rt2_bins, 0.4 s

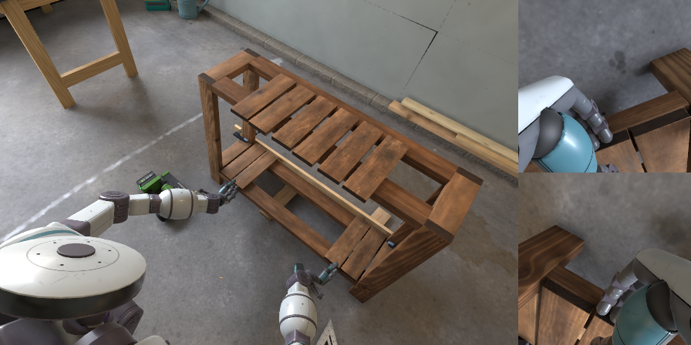R 987 -357 180, 98 -20 2, 0 -13 -99, 31, tips 21 32 153, 30 83 154, 6 83 155. L 990 336 180, 98 21 -2, 0 7 100, 30, tips 21 -32 153, 30 -83 155, 6 -83 154. Base. Camera 337 -342 1585, 47 36 -80, 67 -74 6

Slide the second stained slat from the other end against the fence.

0 134 127 128 128 128 128 189 128 128 128 128 128 128 128 128 128 128 128 128 128 128 128 177 128 128 128 128 128 128 128 128 128 128 128 128
